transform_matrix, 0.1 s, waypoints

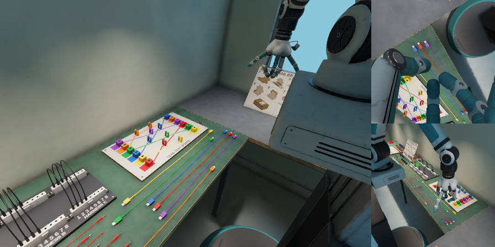R 257 -401 1120, 0 0 -100, 0 100 0, 17, tips 0 -18 144, 112 -36 130, 9 13 144, -9 13 144, -112 -36 130. Base. Camera 162 532 1367, 41 -74 -54, -85 -52 7
matrix: -1.000 -0.001 0.000 0.257 -0.001 1.000 0.000 -0.401 0.000 0.000 -1.000 1.120; gripper: 0.017; thumb: 0.000 -0.018 0.144; index: 0.112 -0.036 0.130; middle: 0.009 0.013 0.144; ring: -0.009 0.013 0.144; little: -0.112 -0.036 0.130
base: 0.000 0.000 0.000

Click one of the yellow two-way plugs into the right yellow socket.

matrix: -1.000 -0.001 0.000 0.258 -0.001 1.000 0.000 -0.403 0.000 0.000 -1.000 1.119; gripper: 0.026; thumb: 0.000 -0.021 0.146; middle: 0.012 0.017 0.146; ring: -0.012 0.017 0.146
